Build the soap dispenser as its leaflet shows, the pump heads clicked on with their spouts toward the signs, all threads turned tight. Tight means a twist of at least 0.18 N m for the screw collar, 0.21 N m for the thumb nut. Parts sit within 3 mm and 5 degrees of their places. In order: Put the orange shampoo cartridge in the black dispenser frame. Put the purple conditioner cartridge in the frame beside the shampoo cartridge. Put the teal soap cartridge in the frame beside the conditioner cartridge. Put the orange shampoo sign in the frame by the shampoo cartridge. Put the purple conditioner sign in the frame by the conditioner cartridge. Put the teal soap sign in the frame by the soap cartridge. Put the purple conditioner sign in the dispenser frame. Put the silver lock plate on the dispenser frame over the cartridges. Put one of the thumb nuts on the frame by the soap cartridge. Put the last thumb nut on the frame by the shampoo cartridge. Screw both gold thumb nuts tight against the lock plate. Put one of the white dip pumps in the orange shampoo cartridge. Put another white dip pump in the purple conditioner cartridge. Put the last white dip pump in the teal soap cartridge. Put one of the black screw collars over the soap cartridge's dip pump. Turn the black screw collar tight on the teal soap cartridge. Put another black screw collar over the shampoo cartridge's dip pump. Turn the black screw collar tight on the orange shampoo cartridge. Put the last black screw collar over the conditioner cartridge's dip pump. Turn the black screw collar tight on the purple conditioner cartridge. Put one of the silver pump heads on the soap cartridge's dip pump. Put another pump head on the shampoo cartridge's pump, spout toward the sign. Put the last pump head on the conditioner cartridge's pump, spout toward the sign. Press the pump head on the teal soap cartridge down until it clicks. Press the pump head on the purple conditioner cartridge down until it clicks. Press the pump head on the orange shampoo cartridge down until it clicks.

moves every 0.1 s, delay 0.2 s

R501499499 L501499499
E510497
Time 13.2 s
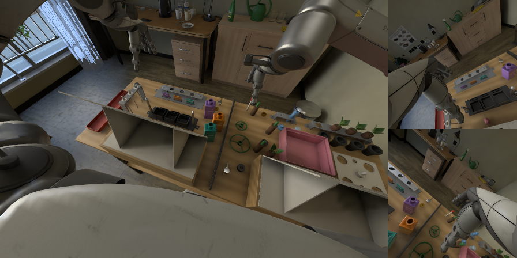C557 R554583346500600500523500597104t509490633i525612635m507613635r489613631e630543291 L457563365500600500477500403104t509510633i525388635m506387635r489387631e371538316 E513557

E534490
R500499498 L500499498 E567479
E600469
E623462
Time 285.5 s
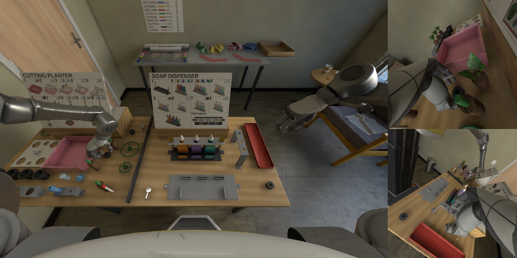C550 R595603334500600500400500491028t515529634i525572635m507573635r489543571e649533262 L373663341500600500587501549044t514480634i525419636m507419635r489456571e368550303 E500550

L500502499t500497500i500506500m500505500
Lt501497500i500506500m500505500
Lt501496500i500506500m500505500
Lt500501500i500501500m500505500
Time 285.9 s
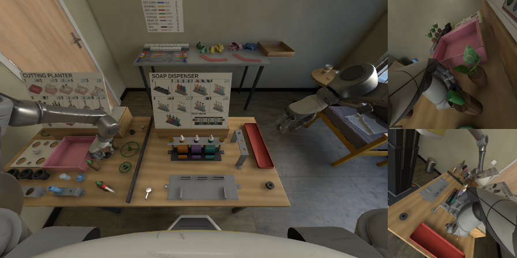C550 R595603334500600500400500491028t515529634i525572635m507573635r489543571e649533262 L373667341500600500587501549034t514476634i525427636m507425635r489456571e369553304 E500550

Lm500505500
Lt500495499i500504499m500502499
Lt501486498i499508498m500503498r500500497
Lt501485497i499508498
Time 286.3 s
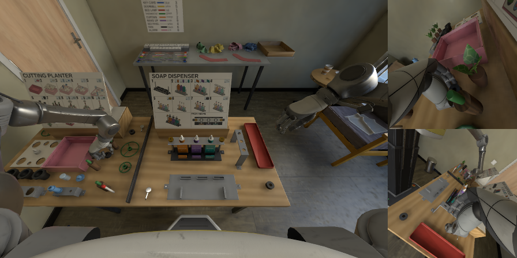C550 R595603334500600500400500491028t515529634i525572635m507573635r489543571e649533262 L373667341500600500587500549031t514477634i526429636m507430636r489456571e369553304 E500550

Lt501485497i499508498m500505498r500500497
L500498499t501485497i499509498m499506498r500500497
L501489499501499500500t501485497r500500497
L505480499501498500500t501485497r500500497e500486501
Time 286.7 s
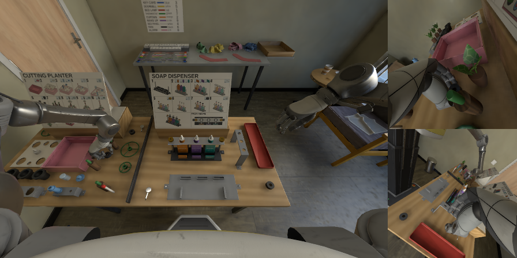C550 R595603334500600500400500491028t515529634i525572635m507573635r489543571e649533262 L373667341500600500587500549028t514475634i526430636m507430635r489456568e369553304 E500550

L521475500500493500500t501484497i498510497m500506498r500500497
L538475501499488500500t501483496r500499497
L549478502499484500500t501481495i498512496m500507497r500499497
L553479502500483500500t502480495m500508497
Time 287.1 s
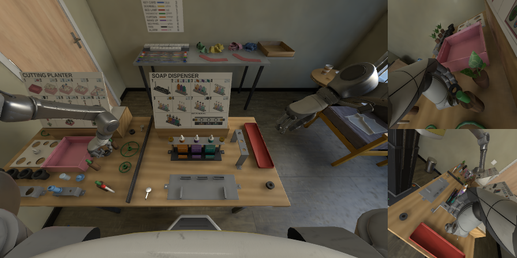C550 R595602334500600500400500490028t515529634i525572635m507573635r489543571e649533262 L377659341500600501585500553028t514474634i526430636m506430635r489456565e369547304 E500550

L554480501500483500500t502480495r500499498
L553479501500482499500t502480495
L553480501499482499500t501480494r500499499
L553480501499483499500t501480494m500507497r500499499
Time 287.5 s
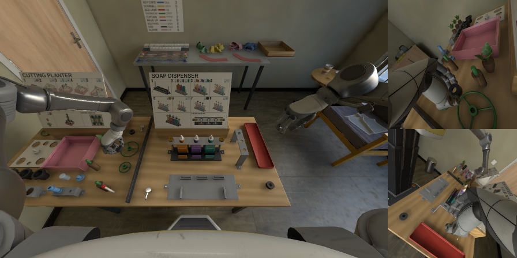C550 R595603334500600500400500490028t515529634i525572635m507573635r489543571e649533262 L398650342499600501570500572027t514474634i526431636m507431635r489455562e376546310 E500550

L554480502500483499500t501480495e523500518
L554480502500482499500t501480495
L553480501499482499500t501480495
L553480501499482499500t501480495
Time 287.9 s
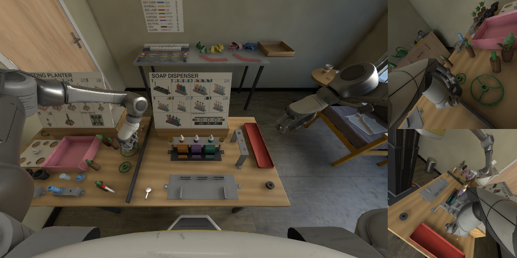C550 R595603334500600500400500491028t515529634i525572635m507573635r489543571e649533262 L421642342499600500549500587027t515474634i526430636m507431635r489454560e384547317 E500550

L553479501500483499500t501480495
L553479501500483499500t501480495
L553480501500482499500t501480495
L553480501500482499500t501480495
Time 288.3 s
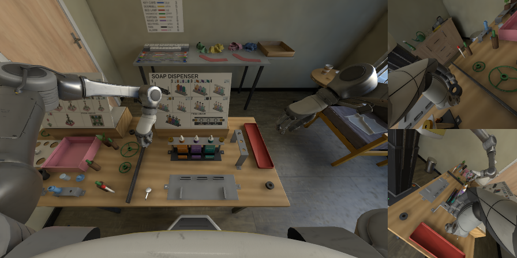C550 R595603333500600500400500491028t515529634i525572635m507573635r489543571e649533262 L444634343499600500525501597027t515474634i526431636m507431635r489454560e393547323 E500550

Re499502504 L553479501500482499500t502480495e527498512
L553479501500483499500t502480495i497512496
L553480501500483499500t502480495m500507498
L553479501500482499500t502480495
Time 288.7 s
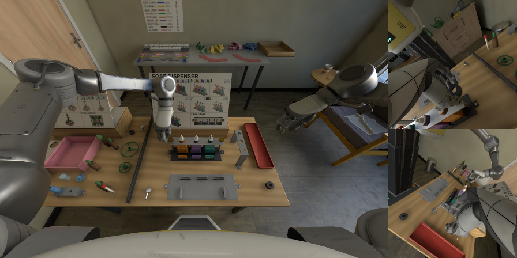C550 R595603333500600500400500490028t515529634i525572635m507573635r489543571e649533262 L466625344499600499499501600027t515474634i526431636m507431635r489454560e404547328 E500550

L553479501500482499500t502480495
L552479501500482499500t501480495
L553480501501482499500t501480495
L553482501501482499500t501480495
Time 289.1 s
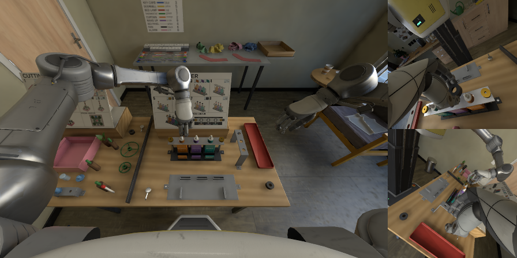C550 R595603333500600500400500491028t515529634i525572635m507573635r489543571e649533262 L489616345499600499474501597027t515474634i525430636m507430635r489454560e415545332 E500550

L553491501500483499500t501480495
L548504501500484499500t501480495
L531521500501489499500t501480495
L512533499t501480495
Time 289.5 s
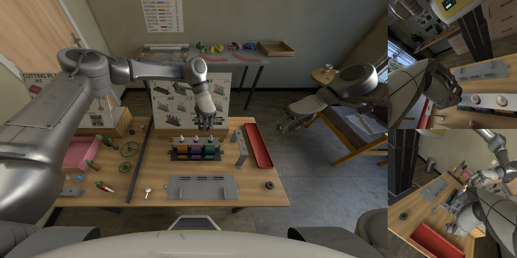C550 R595603333500600500400500491028t515529634i525572635m507573635r489543571e648533262 L512610345499600499450501587027t515474634i525430636m507430635r489454560e428544335 E500550

L501531499t501480495
L499520499t501480495
L499509498500500499500t501480495
Lt501480495
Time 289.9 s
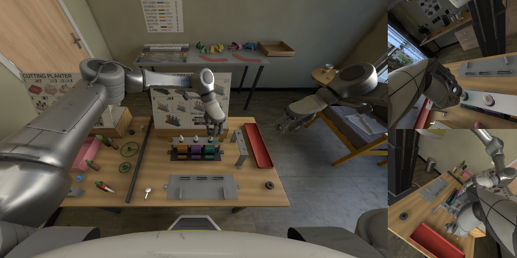C550 R594603333500600500400500490028t515529634i525572635m507573635r489543571e648533262 L520621346499600499442500581027t515474634i525430636m507430635r489454560e433551335 E500550

Lt501480495
L499500499t501480495
Lt501480495
Lt501480495
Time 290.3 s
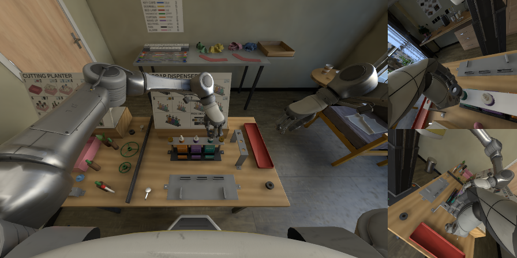C550 R595603333500600500400500491028t515529634i525572635m507573635r489543571e648533262 L520623346500600499442501581027t515474634i525430636m507430635r489454560e434553335 E500550

Lt501480495
Lt501480495
Lt501480495
L498498499t501480495
Lt501480495
Lt501480495
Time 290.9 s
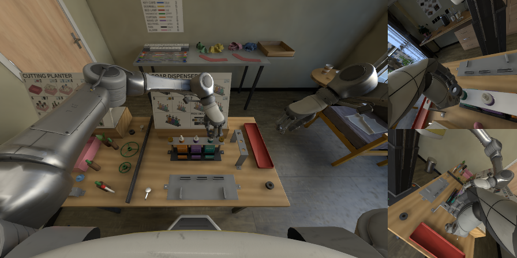C550 R595603333500600500400500491028t515529634i525572635m507573635r489543571e648533262 L520624346500600499442501581027t515474634i525430636m507430635r489454560e434553335 E500550

Lt501480495
Lt501480495
L500500498t501480495
L501500497t501480495
L502502497499500500500t501480495
L501504498t501480495
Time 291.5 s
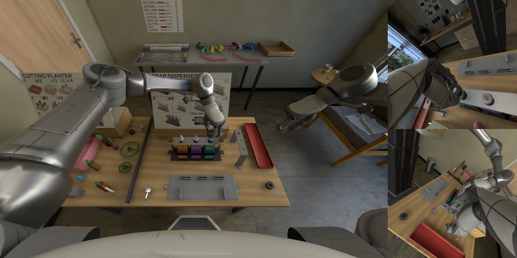C550 R595603333500600500400500491028t515529634i525572635m507573635r489543571e648533262 L520624346500600499442501581027t515474634i525430636m507430635r489454560e434553335 E500550

L499509499t501480495
L499512499t501480495
L499513499t500480495
L499511499t500480495
